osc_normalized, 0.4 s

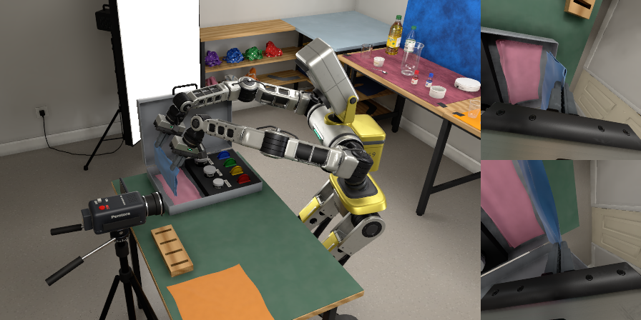R 701 -175 180, 49 -3 -87, 85 25 47, 3. L 649 -3 181, 49 -4 -87, 85 25 47, 3. Base. Camera 680 1432 1130, -16 -83 -54, -98 17 3

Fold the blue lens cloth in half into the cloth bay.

[0.047, 0.020, -0.105, 0.012, -0.049, -0.001, 1.00, 0.051, 0.018, -0.105, 0.023, -0.046, 0.008, 0.91, 0.000, 0.000, 0.000]
